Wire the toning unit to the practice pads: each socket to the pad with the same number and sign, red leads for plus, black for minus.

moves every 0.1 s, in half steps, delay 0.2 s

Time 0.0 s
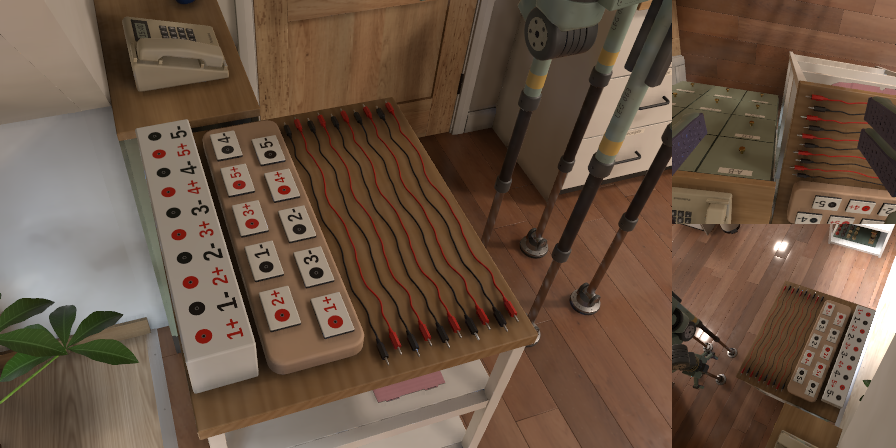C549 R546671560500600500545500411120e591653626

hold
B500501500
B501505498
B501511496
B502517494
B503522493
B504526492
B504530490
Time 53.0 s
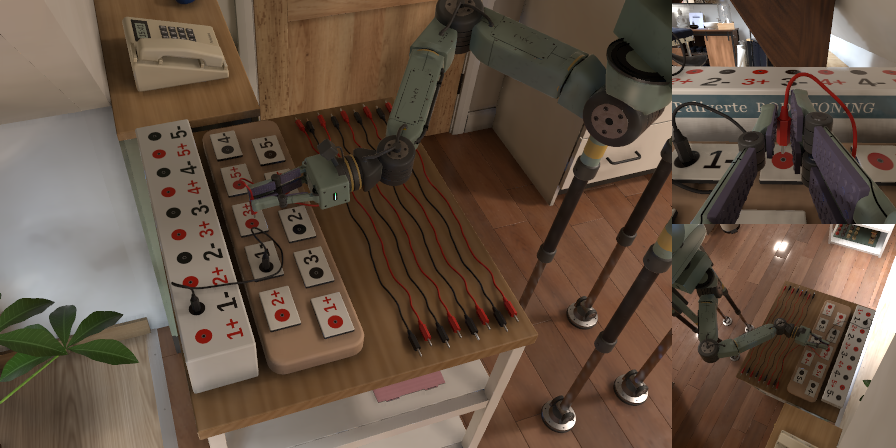C549 R476708444406509469468500595010e569683544

hold
R498504499502500501500
R498508499
R499512497503500504500
R499510497
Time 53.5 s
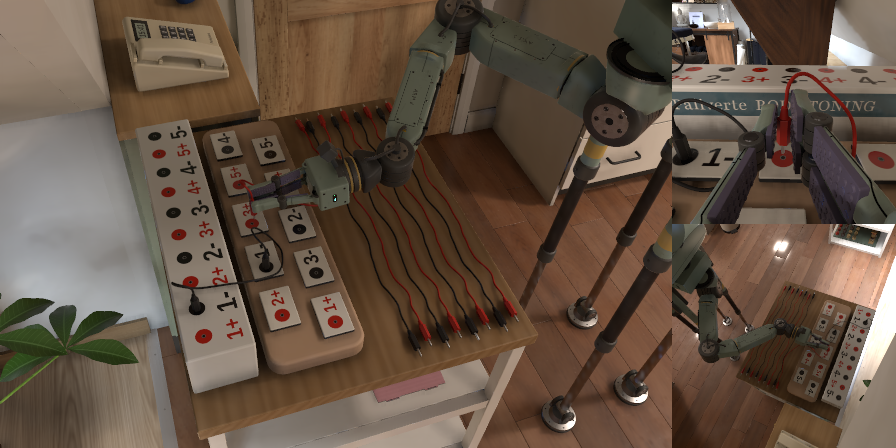C549 R476709444405509469468499595010e569683544

R496508498
R496508500
R496506500
R497506501
R500508500
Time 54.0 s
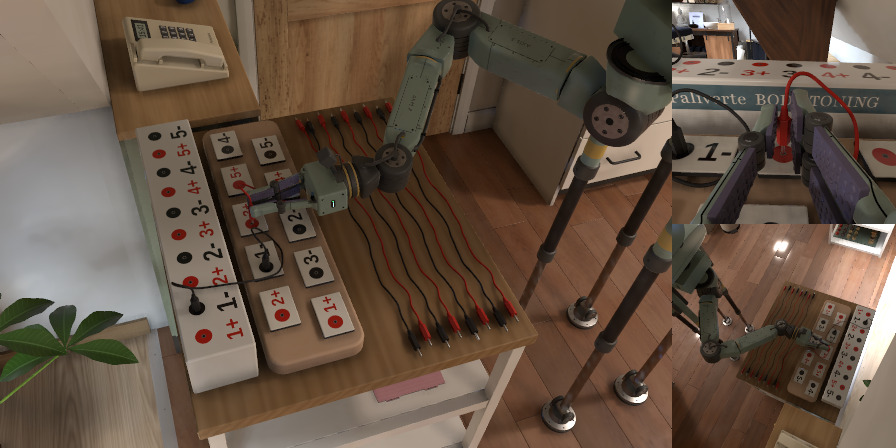C549 R475712444405508469468497595010e569686543

R500510500
R500514500
R500514500
R500518500502500496500
R500518500
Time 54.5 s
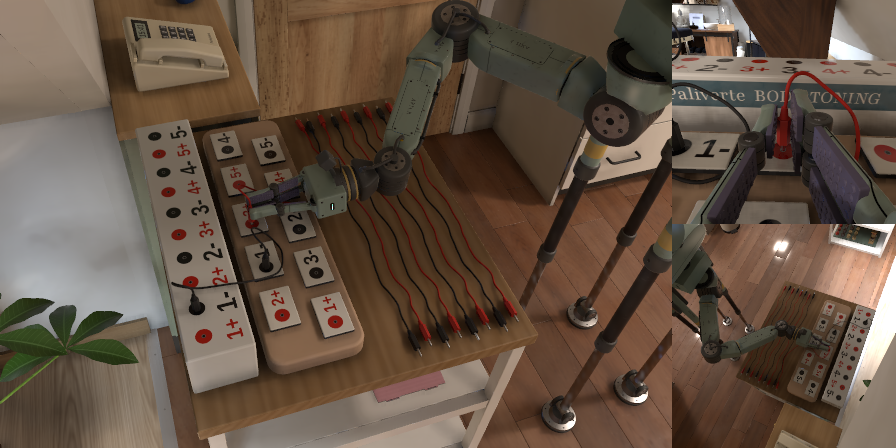C549 R475713444405507469468497595011e568687543

R500520500
R498524499501500494500
R498528499
R498532499501500494500
R497536501502500492500
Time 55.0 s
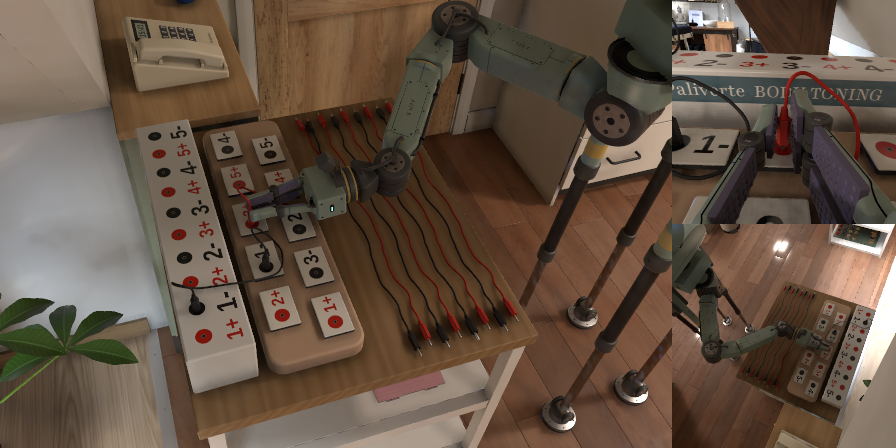C549 R475714443405508469468497595011e568688543

R497540501
R496504498500500500500
R498504499499500497500
R500504500
hold
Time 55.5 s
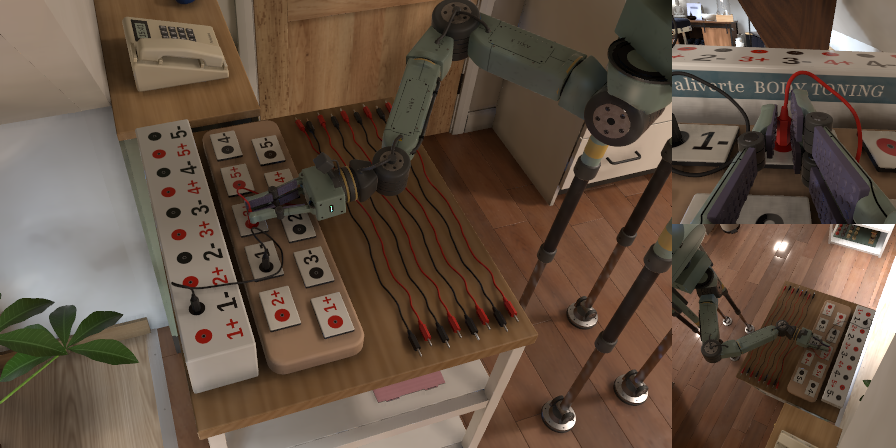C549 R475715443406511469468496595010e568686542

hold
hold
R502502501
R502500501501500498500
hold
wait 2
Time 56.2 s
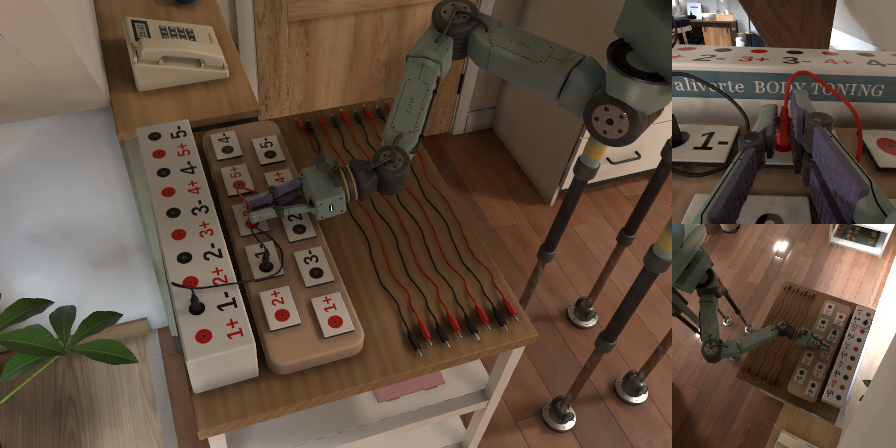C549 R475715443406512469468497595010e568685543

R500504500
R500508500499500497500
R500512500
R500516500500500496500
R500520500503500495500
R498524499
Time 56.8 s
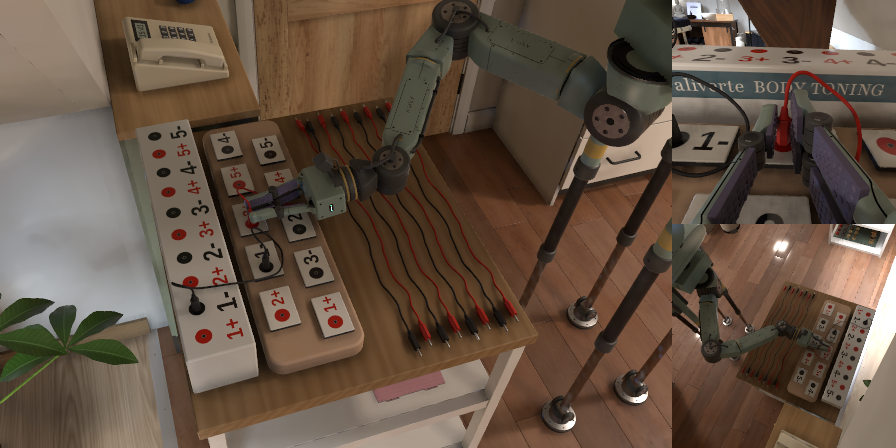C549 R475715443406512469468497595010e568686543

R498530499502500492500
R498532499
R498536499
R498540499
R497546501
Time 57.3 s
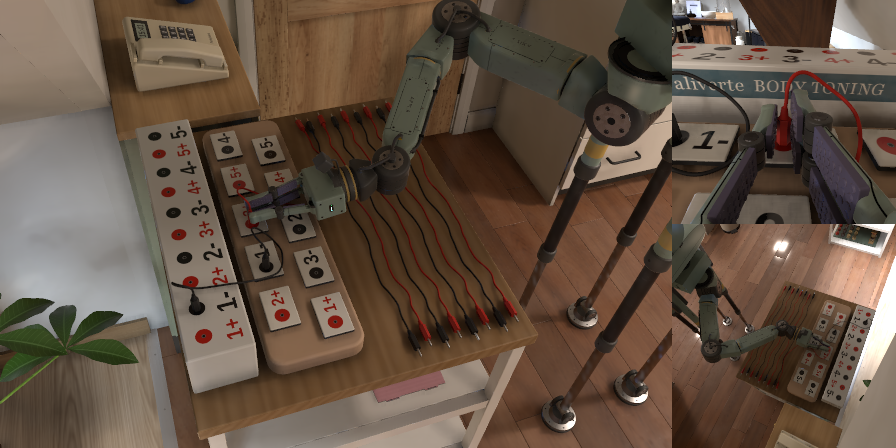C549 R475715443406512469468497595010e568686542

R498548499
R498504499499500497500
R498502499499500497500
hold
hold
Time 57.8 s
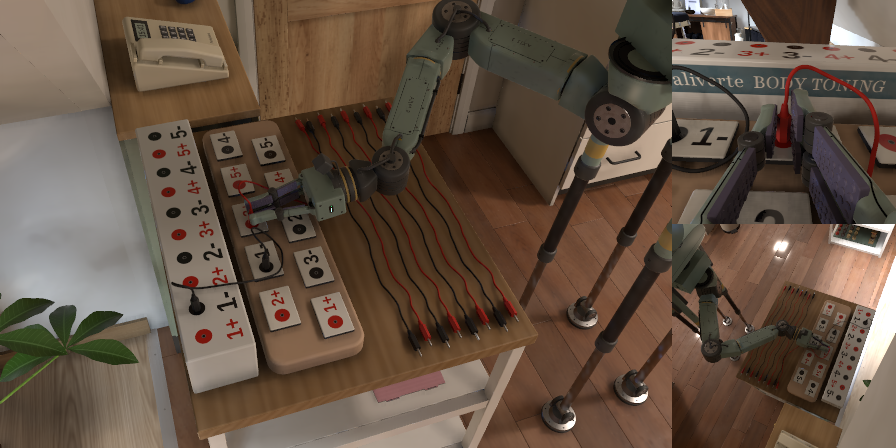C549 R475716443406514469468497595011e568685542

hold
hold
R500498500499500497500
R500496500
R500496500
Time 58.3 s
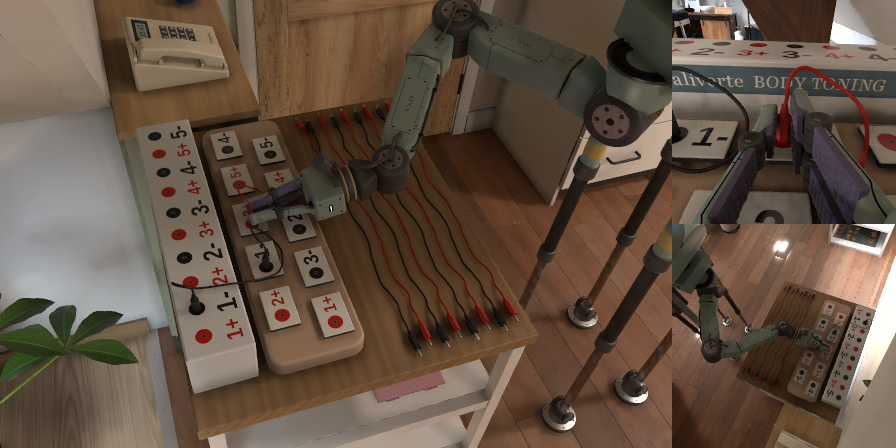C549 R475716443406515469468497595010e568684542

hold
hold
R500496500500500500510
R500496500500500500507
hold
R500502500
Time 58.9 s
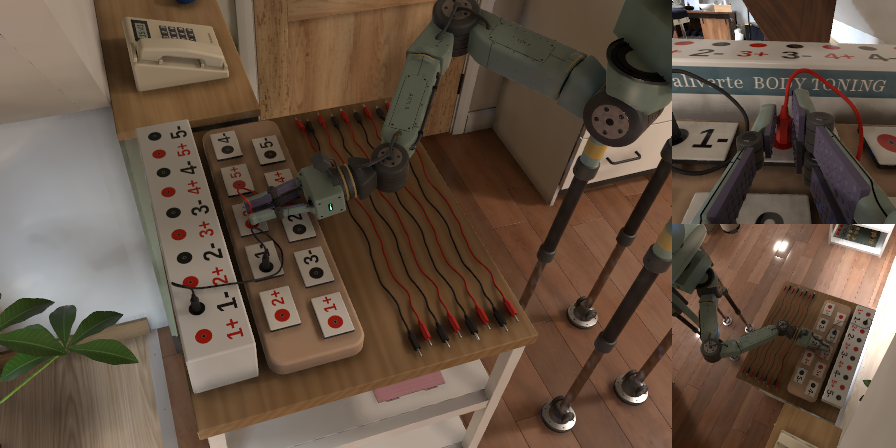C549 R475715443406516469469497595015e568683542

R502502501
R504500502
R515496505500498500500
R531486513500496500500
R540472519501484498500
R536462522503464495500
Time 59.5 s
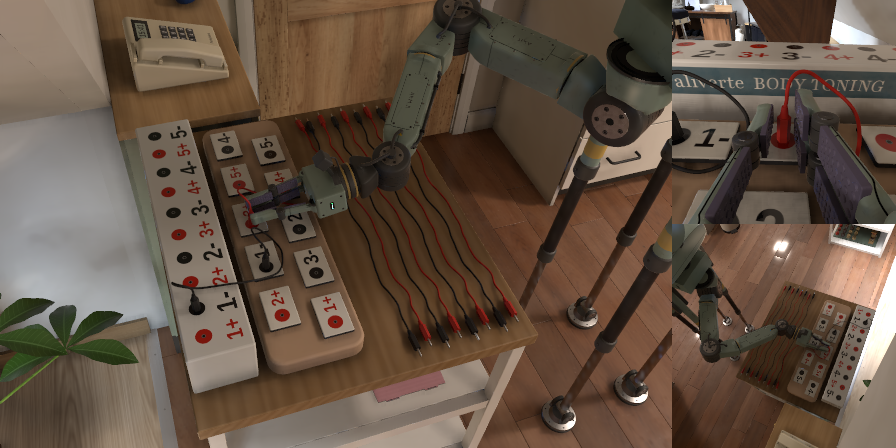C549 R476715444406516469468498595018e569683543

R529456527506450492500
R525456532507446490500
R521456539510444489500
R516456545513444491500
R511458554518444491500
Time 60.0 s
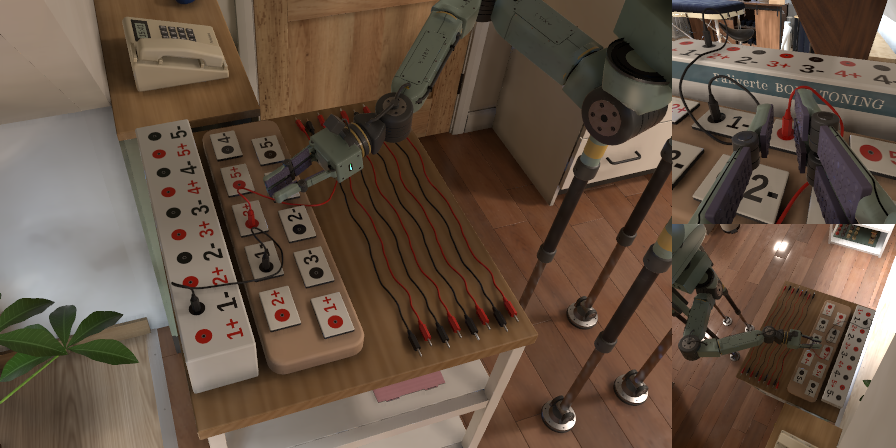C549 R485705450421522442440497580018e584669556

R511464561520446490500
R508468571526450493500
R507472572531454495500e489476481
R504478580538456496500e478492481
R503486586541462498500e473496478
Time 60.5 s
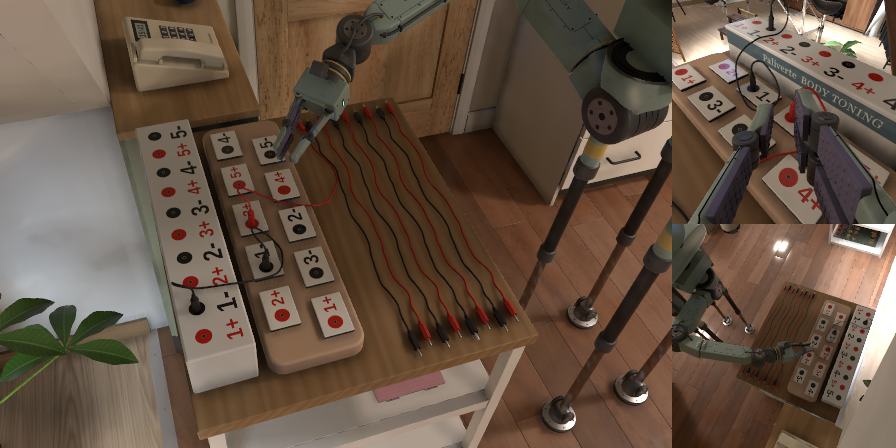C549 R488695464458539418410493543018e593653556

R500490591547468499500e472496475
R500496591551472500500e472496475
R498504590552476499500e473496473
R498510590554480499500e473494473
R497514588554482499500e475498474
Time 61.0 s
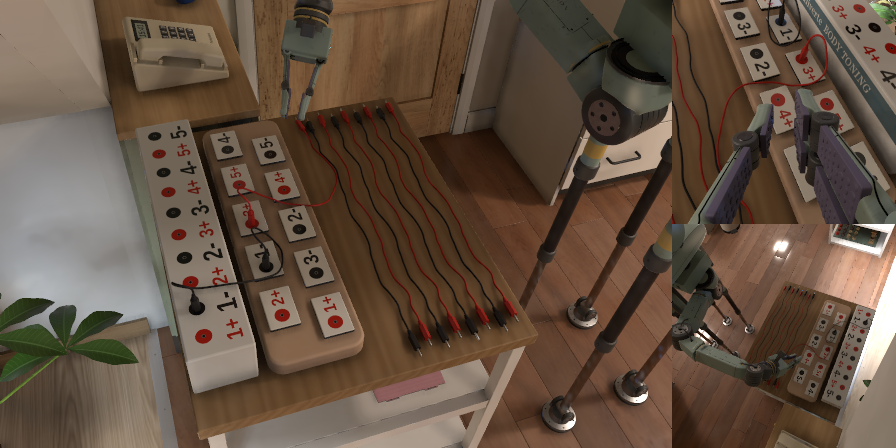C549 R490691487484569430401485507018e587652551

R498516586556482498500e472502475
R498522581555484496500e472504475
R498528577555484496500e475508479
R498532568553484497500e482504482
R496536554547484499500e485502486
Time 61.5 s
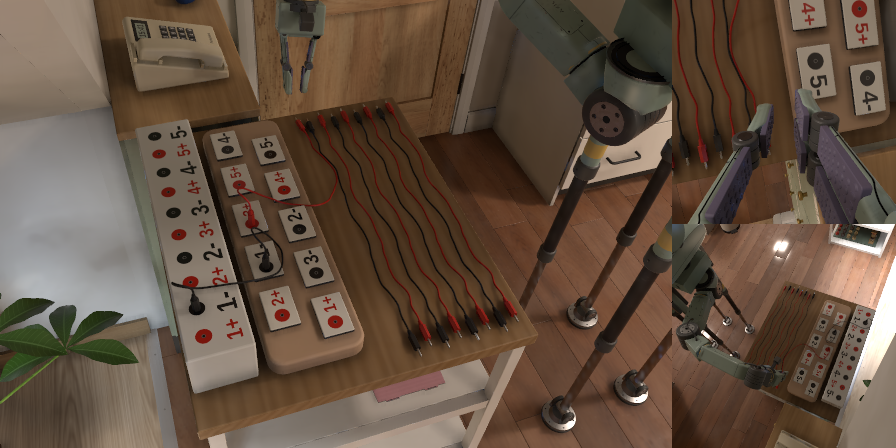C549 R490695510495595468402490484018e581651545

R497532538538486499500e486506491
R498526519525490499500e489512495
R499516506513494500500e494508499
hold
hold
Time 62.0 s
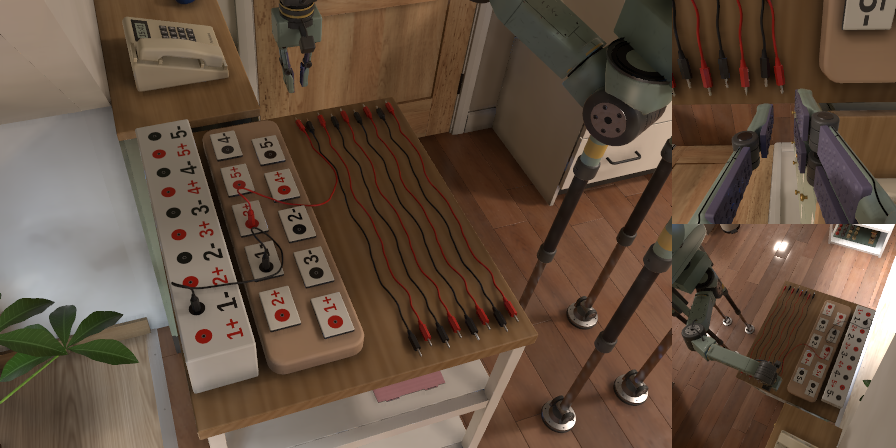C549 R489703522499600504405500470018e577653542

hold
R499518502500496500500
R498536504500492500500
R499556506500488500500
R499568506497486501500
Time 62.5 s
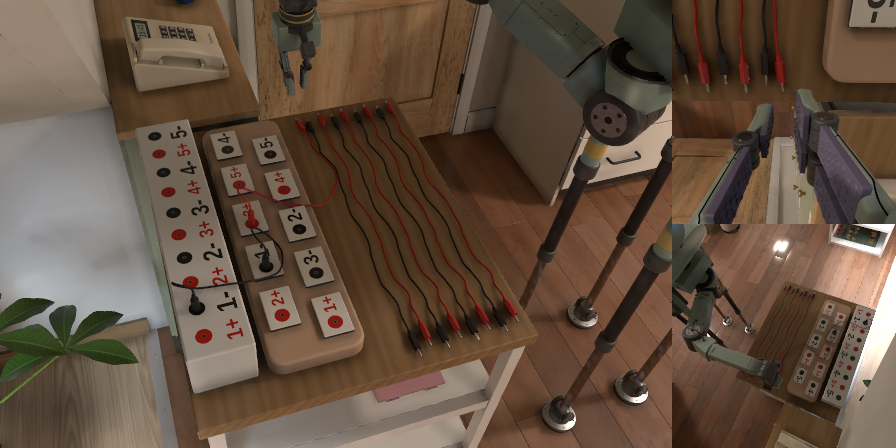C549 R489705522499600506405501468018e577654542

R500570504498486499500
R499560502500490500500
R500544500
R500526500
hold
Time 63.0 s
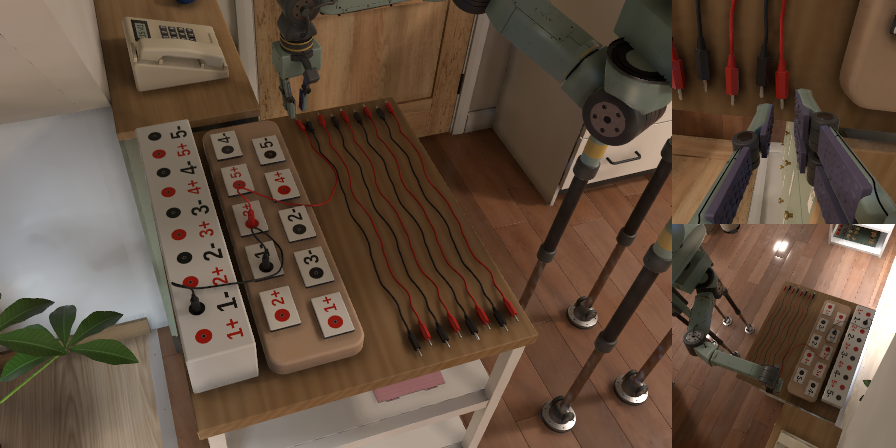C549 R489721524498600505409501458018e577662546

R500502500
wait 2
R500500500
R500504500
R500508500
R500512500
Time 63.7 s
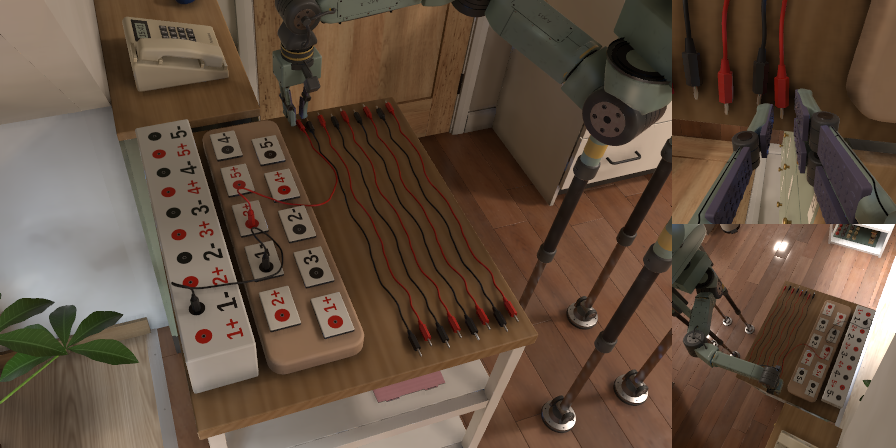C549 R489725524498600505409500458018e577664547

R500512500
R500512500
R500510500
R500510500
R500510500
